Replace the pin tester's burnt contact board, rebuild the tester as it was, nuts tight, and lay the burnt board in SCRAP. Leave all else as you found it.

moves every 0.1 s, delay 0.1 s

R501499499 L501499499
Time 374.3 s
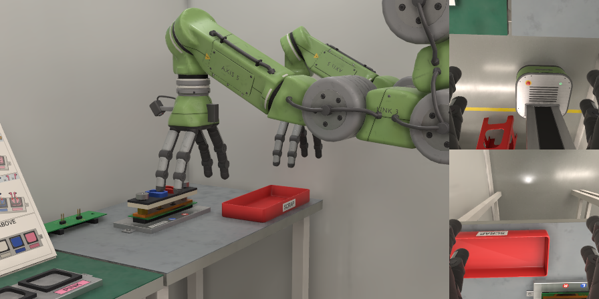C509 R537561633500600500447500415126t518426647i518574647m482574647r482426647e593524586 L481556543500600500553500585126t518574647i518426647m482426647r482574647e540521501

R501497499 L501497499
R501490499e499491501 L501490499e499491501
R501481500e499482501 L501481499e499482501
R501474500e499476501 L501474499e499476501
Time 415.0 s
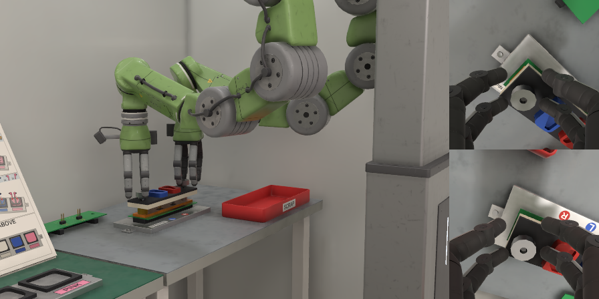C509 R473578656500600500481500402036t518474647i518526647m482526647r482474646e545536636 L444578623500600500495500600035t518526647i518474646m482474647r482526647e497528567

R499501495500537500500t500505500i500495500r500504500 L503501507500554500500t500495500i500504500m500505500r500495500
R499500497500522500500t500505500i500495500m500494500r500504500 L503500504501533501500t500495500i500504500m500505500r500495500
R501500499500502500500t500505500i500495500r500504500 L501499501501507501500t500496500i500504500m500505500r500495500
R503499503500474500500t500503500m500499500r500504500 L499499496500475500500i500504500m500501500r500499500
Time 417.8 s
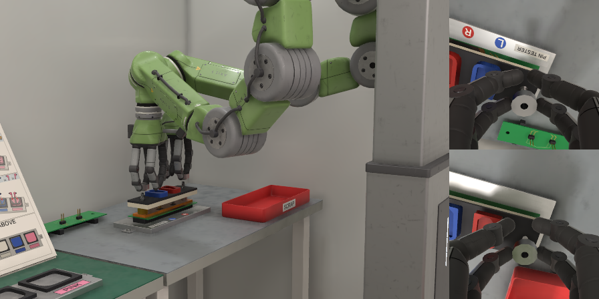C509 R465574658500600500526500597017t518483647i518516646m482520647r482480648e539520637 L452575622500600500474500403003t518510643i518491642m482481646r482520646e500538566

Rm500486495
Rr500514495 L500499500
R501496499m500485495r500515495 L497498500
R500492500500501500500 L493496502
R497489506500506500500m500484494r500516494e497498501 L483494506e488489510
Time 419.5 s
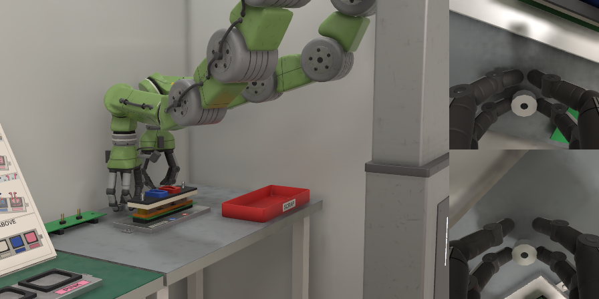C509 R450590691501600499596499529017t518483647i518516646m482519647r482481647e518519656 L434594652500600499475499403003t518510643i518491642m482481646r482520646e482526591

R501509499t500497500i500504500m500482492r500518492 Lt500511502i500488503m500500499r500500499
R502503499t500491500i500509500m500488493r500512493 L501499498t500515503i500483504m500494500r500506500
Rt500491500i500509500m500490494r500510494 Lm500493500r500507500
R501499499m500492495r500509495 Lt500506501
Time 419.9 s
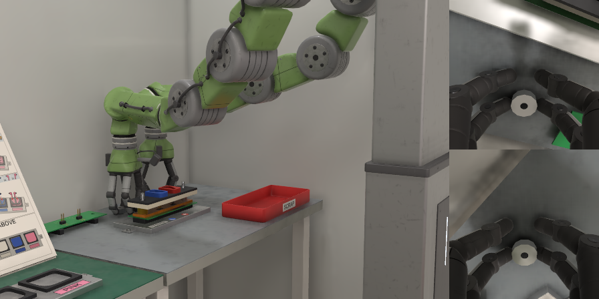C509 R449595692500600500596500527025t518480647i518520646m482519646r482480646e517520656 L434596652500600500475500403023t518520646i518481645m482479646r482522646e482526591

Rm500493496r500507496 Lr500502500
Rm500494497r500506497 Lm500499500
Rm500495498r500505498
Rm500496498r500504499
Rm500497499r500503500
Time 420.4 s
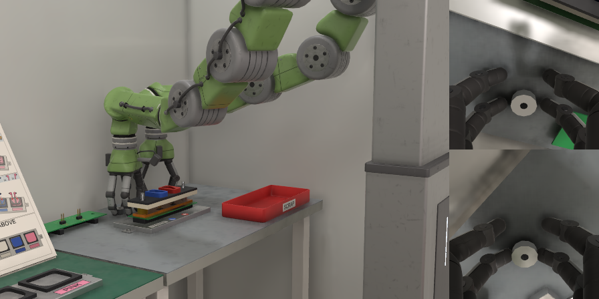C509 R449595692500600500596500527037t518474647i518526646m482520644r482480644e517520656 L434596652500600500475500403036t518526647i518474647m482473646r482527646e482526591

R501499499m500498500r500502500
Rm500499500r500501500
Rm500500501r500500501
Rm500500501r500499501
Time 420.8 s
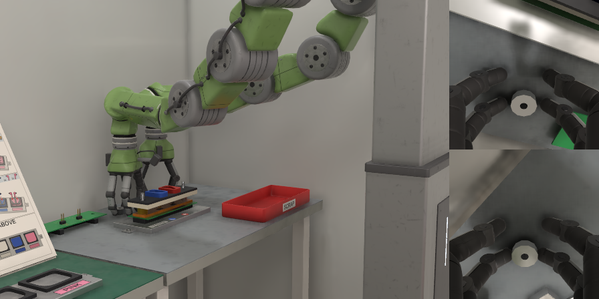C509 R449595692500600500596500527037t518474647i518526646m482521645r482479645e517520656 L434596652500600500475500403036t518526647i518474647m482473646r482527646e482526591

Rm500501501r500498501
Rt500498500i500502500m500506501r500494501
Rt500495500i500505500m500509501r500491501
R501498499m500508501
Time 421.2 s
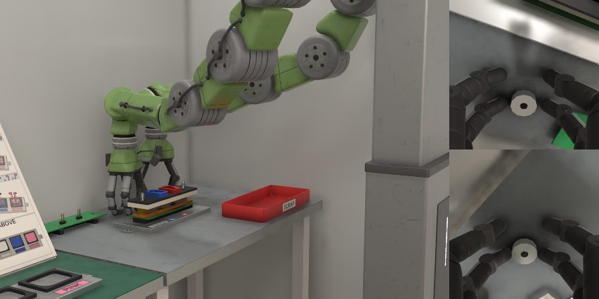C509 R449595692500600500596500527037t518473647i518526646m482523646r482477646e517520656 L434596652500600500475500403036t518526647i518474647m482473646r482527646e482526591

Rr500495500
hold
Ri500501500
Rm500501500
L501498499t500499500i500501500m500502500r500498500
L501492499t500496499i500505499m500505499r500495499
